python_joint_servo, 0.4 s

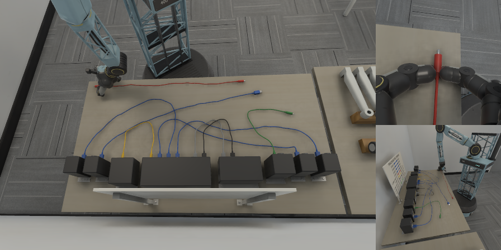R joints 57 59 -4 129 60 -43 95, 154 -517 8, -42 -53 -74, -84 53 10, 4, tips 0 -16 157, 30 99 174, 0 12 161, -30 99 175. Torso joints 569. Base. Camera 992 -383 976, -36 14 -92, 53 85 -7
arm.servo_j([0.993, 1.038, -0.063, 2.252, 1.043, -0.751, 1.651])
arm.gripper.move(0.004)
arm.move_thumb(0.000, -0.016, 0.157)
arm.move_index(0.030, 0.099, 0.174)
arm.move_middle(0.000, 0.012, 0.161)
arm.move_ring(-0.030, 0.099, 0.175)
torso.move(0.569)
base.move(0.000, 0.000, 0.000)

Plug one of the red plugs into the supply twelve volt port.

arm.servo_j([0.990, 1.020, -0.067, 2.262, 1.052, -0.744, 1.639])
arm.gripper.move(0.000)
arm.move_thumb(0.000, -0.004, 0.150)
arm.move_index(0.030, 0.093, 0.177)
arm.move_middle(0.000, -0.009, 0.147)
arm.move_ring(-0.030, 0.096, 0.176)
